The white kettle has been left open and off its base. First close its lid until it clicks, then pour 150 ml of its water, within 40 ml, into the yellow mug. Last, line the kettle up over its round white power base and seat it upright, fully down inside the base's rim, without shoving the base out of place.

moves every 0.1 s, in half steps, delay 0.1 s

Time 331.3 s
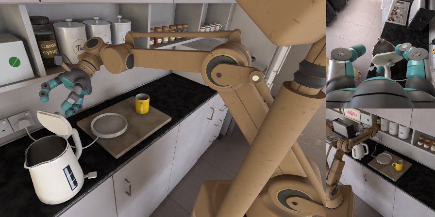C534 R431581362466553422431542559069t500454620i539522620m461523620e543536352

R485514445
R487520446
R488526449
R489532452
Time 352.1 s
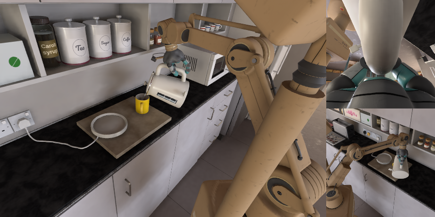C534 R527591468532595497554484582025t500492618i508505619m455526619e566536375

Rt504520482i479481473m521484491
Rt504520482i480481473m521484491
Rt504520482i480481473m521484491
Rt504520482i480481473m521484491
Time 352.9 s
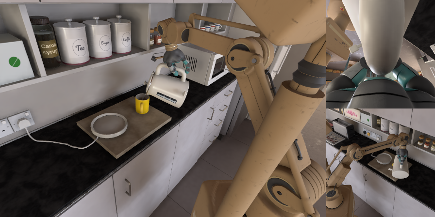C534 R527591468532595497554484582024t500492618i508505619m456526619e566536376

Rt504520482i480481473m520484492
Rt504520482i480481473m520485492
Rt504520482i480480473m519485492
Rt504520482i480481474m519485492
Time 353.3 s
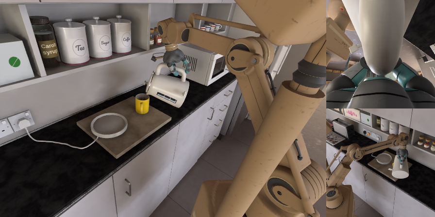C534 R527591468532595497554484582024t500492618i508505619m456526619e566536376

Rt504520482i480480474m519485492
Rt504520482i480480473m519485492
Rt504520482i480480473m519485492
Rt504520482i480480473m519485492
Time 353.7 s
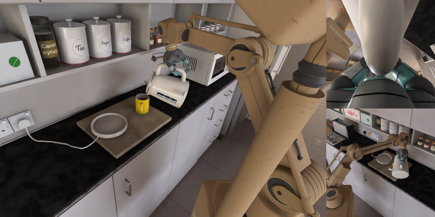C534 R527591468532595497554484582024t500492618i508505619m456526619e566536376

Rt505520482i480480473m519485493
Rt505520482i480480473m519485493
Rt505520482i480480473m518485493
Rt505520482i480480473m518485493
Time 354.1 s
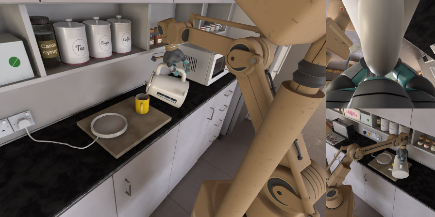C534 R527591468532595497554484582024t500492618i508505619m456526619e566536376

Rt505520482i480480473m518485493
Rt505520482i480480473m518485493
Rt505520482i480480473m518485493
Rt505520482i480480473m518485493
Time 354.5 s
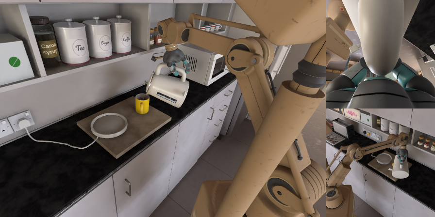C534 R527591468532595497554484582024t500492618i508505619m456526619e566536376

Rt505520482i480480473m518485493
Rt505520482i480480473m518485493
Rt505520482i480479473m518485493
Rt505520482i480479473m517485493
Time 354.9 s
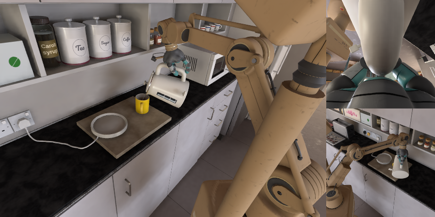C534 R527591468532595497554484582024t500492618i508505619m456526619e566536376

Rt505520482i480479473m517485493
Rt505520482i480479472m517485493
Rt505520482i480479472m517485493
Rt505520482i480479472m517485493
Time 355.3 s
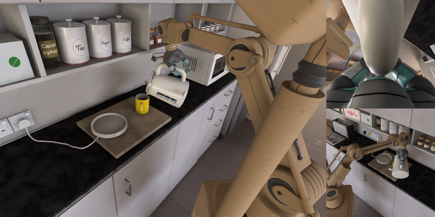C534 R527591468532595497554484582024t500492618i508505619m456526619e566536376

Rt506520482i480480473m517485493
Rt506520482i480480473m517485493
Rt506520482i480480473m517485493
Rt506520482i480480472m517485493
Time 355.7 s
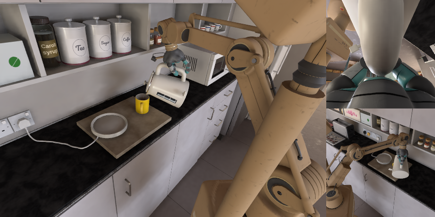C534 R527591468532595497554484582024t500492618i508505619m456526619e566536376

Rt506520482i480480472m517485493
Rt506520482i480480472m517485493
Rt506520482i480480473m517485493
Rt506520482i480480473m517485493
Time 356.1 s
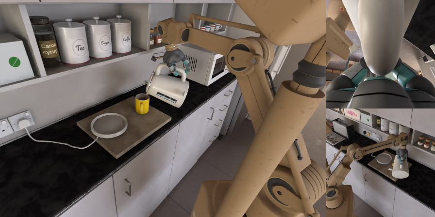C534 R527591468532595497554484582024t500492618i508505619m456526619e566536376

Rt506520482i480480473m516485493
Rt506519482i480480472m516485493
R495486497501498498500t506519482i480480472m516485493
R485476499499498493500t506519482i480480472m516485493
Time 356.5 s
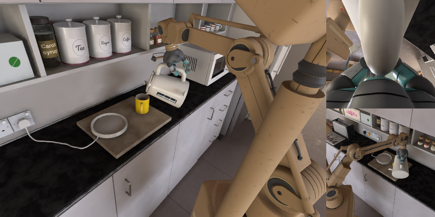C534 R527591468532595497554484582024t500493618i508505619m456526619e566536376

R480472499499500493500t506519483i480480473m516485493
R487480498t506519483i480480473m516485493
R497488496t506519483i480480473m516485493
Rt507519483i480480473m515486494
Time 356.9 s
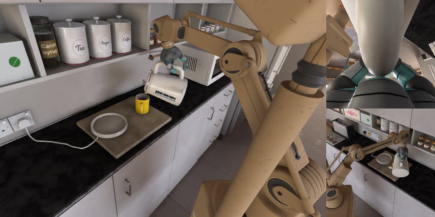C534 R524588468536593497553482583023t500492618i508504619m457525619e564539377

R499490497t507519483i480480472m514486494
Rt507519483i480480472m514486494
Rt507519483i480480472m514486494
Rt507519483i480480473m514486494
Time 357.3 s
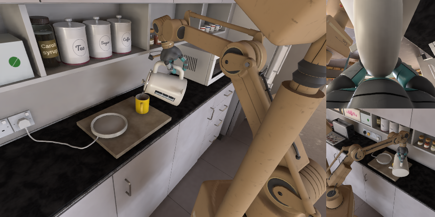C534 R524588468536593497553482583023t500492618i508504619m457525618e563539377

Rt507519483i480480473m514486494
Rt507519483i480480473m514486494
Rt507519483i480480473m514486494
Rt507519483i480480473m514486494
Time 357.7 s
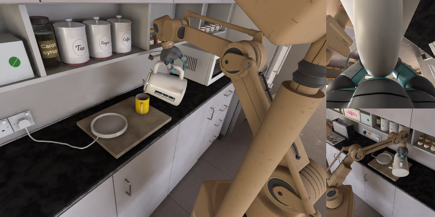C534 R524588468536593497553482583023t500492618i508505619m457525618e563539377

Rt507519483i480480473m514486494
Rt507519483i480480473m514486494
Rt507519483i480480473m514486494
Rt507519483i480480473m514486494
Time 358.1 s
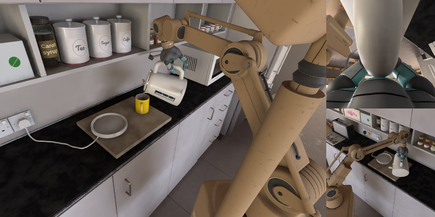C534 R524588468536593497553482583023t500492618i508505619m457525618e563539377

Rt507519483i480480473m514486494
Rt507519482i480480472m514486494
Rt507520482i480480472m514486494
Rt507519483i480480473m514485494
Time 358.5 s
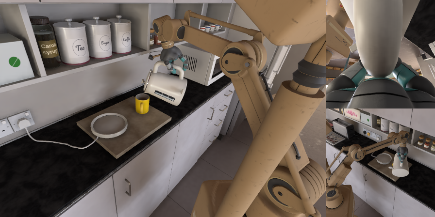C534 R524588468536593497553482583023t500492618i508504619m457525618e563539377

Rt507519483i480480473m514485494
Rt507520483i480480473m514485494
Rt507520483i480480473m514485494
Rt507520482i480480472m514485494
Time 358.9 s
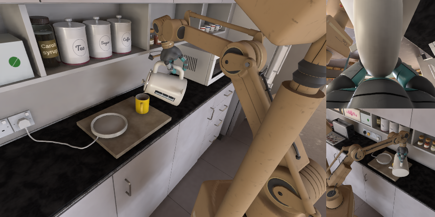C534 R524588468536593497553482583023t500492618i508505619m457525618e563539377

Rt507520481i480480472m514485494
Rt507520481i480480472m514485494
Rt507520482i480480473m514485494
R502490496500500504500t507520482i480480473m514485494
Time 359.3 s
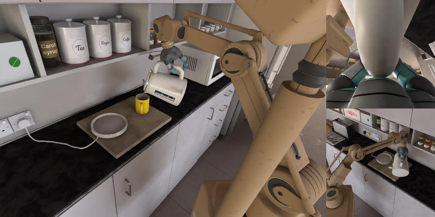C534 R524588468536593497553482583023t500493618i508504619m457525618e563539377

R504490496502500510500t507519482i480480473m514485494
R505488489503500517500t507520482i480480473m514485494
R505488480503500524500t507520482i480480473m514485494
R503488472503500530500t507520482i480480472m514485494
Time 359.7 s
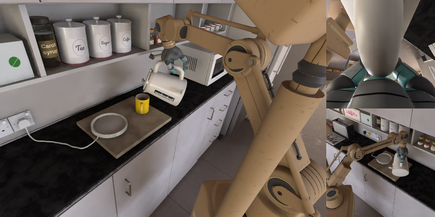C534 R525588467530595498554485583023t500492618i508505619m457525618e566536375

R501488467502498532500t507520482i480480473m514485494
R498488465502498532500t507520482i480480473m514485494
R496490464503500530500t507520482i480480473m514485494
R494494463502500532500t507520482i480480473m514485494
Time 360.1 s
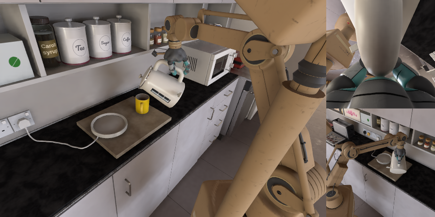C534 R524588462511599499556495583023t500492618i508505619m457525618e573527367

R494494463503500533500t507520482i480480473m514485495
R490494461502500535500t507520482i480480473m514485495
R487494460502500535500t507520482i480480473m514485495
R484494461502498535500t507520482i480480473m514485495
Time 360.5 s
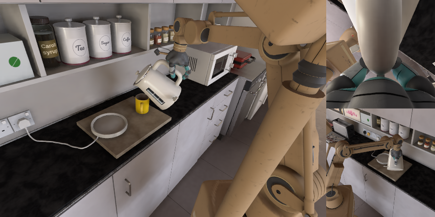C534 R523589454490599501556505583024t500492618i508505619m457525618e579521358

R484494461502498537500t507520482i480480473m514485495
R482496460502500537500t507520482i480480473m514485495
R480500461503500538500t507520481i480480472m514485495
R475502461502500539500t507520482i480480473m514485496
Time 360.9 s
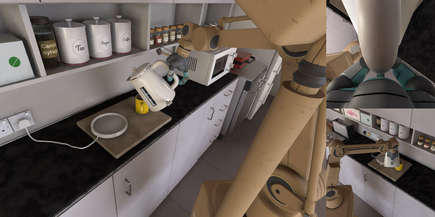C534 R519590446468595502553516583024t500492618i508505619m456525617e584516350

R472502461502500539500t507520482i480480473m514484496
R470502462502500539500t507520482i480480473m514484496
R468504461502500539500t507520481i480480472m514484496
R467508463502500539500t507520481i479480472m514484496
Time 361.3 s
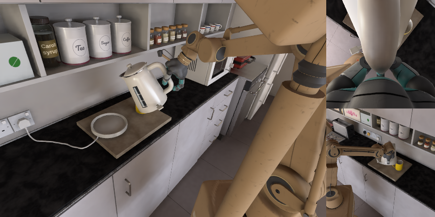C534 R512592438447585504548526584024t500492618i508505619m456526617e588514344

R464510466502500539500t507520481i479480472m514484496
R461512467502500539500t507520482i479480472m514484497
R455512468502500539500t507520482i479480472m514484497
R450514470502500539500t507520482i479480472m514484497
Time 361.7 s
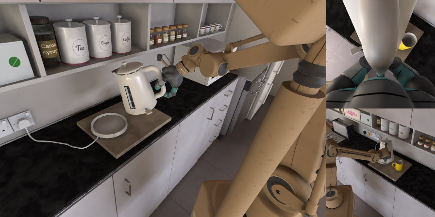C534 R504596431430571505541535584025t500493618i508505619m455526616e588514342

R445518472502500539500t507520481i479480471m514484497
R448516474502502537500t507520481i479480471m514484497
R454512479501502530500t507520481i479480471m515484497
R471504486501500521500t507520481i479480471m515484497
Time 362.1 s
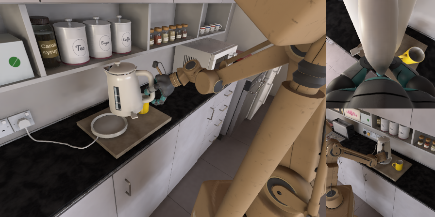C534 R493600426416554507533542584025t500493618i508505619m455526616e584515346

R489498495t507520481i479480471m515484497
Rt507520481i479480471m515484497
Rt507520481i479480471m515484497
R501494498502500510500t507520481i479480471m515484497
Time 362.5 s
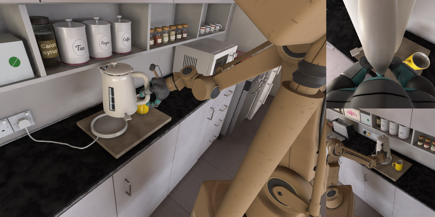C534 R489602424413549507531544584025t500493617i508505619m454526616e582516348

R501494498503500513500t507520482i479480471m515484498
R501496498501500512500t507520482i478480471m515484498
R499508497499500511500t508520482i478480471m515484498
R494526495496500512500t508520481i478480471m515483498
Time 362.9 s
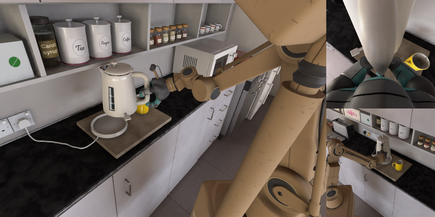C534 R489602424412547507530544584025t500493618i508505619m454526616e582516349

R484544492496500512500t508521481i478480470m515483497
R475554492496500512500t508521481i478480470m515483498
R465554498t508521481i478480470m515483498
R459550506t508521480i478480470m515483497
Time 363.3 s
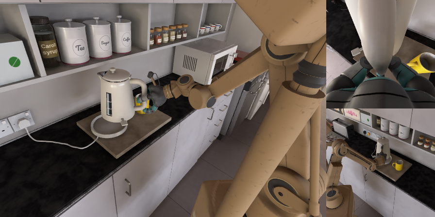C534 R485611423411545506529547583026t500492618i508505619m454527616e576520356

R453546512500500509500t508521480i478480470m515483497
R453540517t508521480i478480469m515483497
R467532512t508520481i478480470m516483498
R483524507t508521480i478480469m515483497
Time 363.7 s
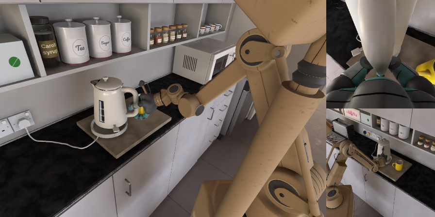C534 R475623426410544505529548583026t500493618i508505619m454527616e567528365

R496518503t508521481i478480470m515483498
R500514500t508521481i478480470m516483498
R503512499t508521480i478480469m515483497
R504510497t508521480i478480469m516483497
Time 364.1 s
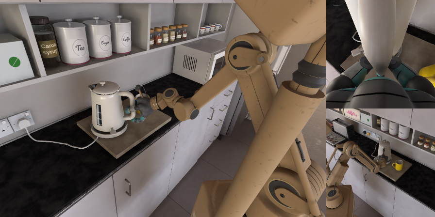C534 R472629427410544505529548583026t500492618i508505619m454527616e563533369

R504506497t508521480i478480469m516483497
R504502497502500505500t508521480i478480469m516483497
R503500499501500503500t508521480i477480469m516482497
R504500497t508521480i477480469m515483497
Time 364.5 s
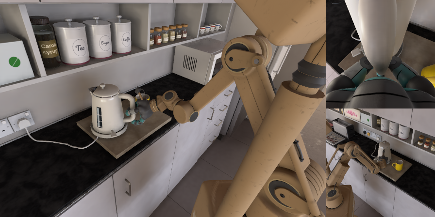C534 R472632427411545506529548583026t500493618i508505619m454527616e562534370

R503500499500500504500t508521480i477480469m515483497
Rt508521481i477480469m515483497
Rt508521480i477480468m515483497
Rt508521480i477480468m515483497
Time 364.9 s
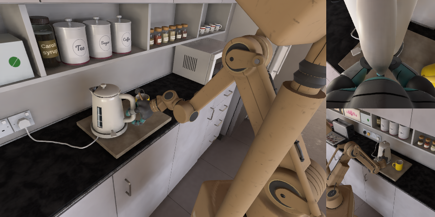C534 R472632427411546505530548582025t500493618i508505619m454526617e562534370

R498502499501500498500t504516487i482484479m512489499
Rt501505497i494494495m503496500
Rt500499500i499500500m499500500
Ri499500500
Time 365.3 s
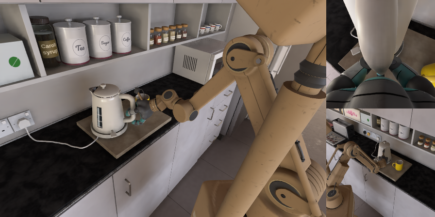C534 R472632427413548505531547582026t500492618i508505619m455526617e562534370

Rt500500499i499499500m499501500
Rt500500499
Rt500496500i501500500m497502500
Rt500488500i505503503m493504501
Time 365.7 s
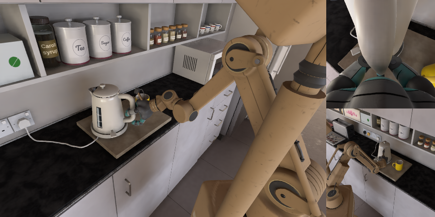C534 R472632427412547505530548583030t500490619i510506620m453527617e562534370

Rt500483501i514508499m491505502
Rt500482501i519511499
Rt500485501m497502501
Ri512507499
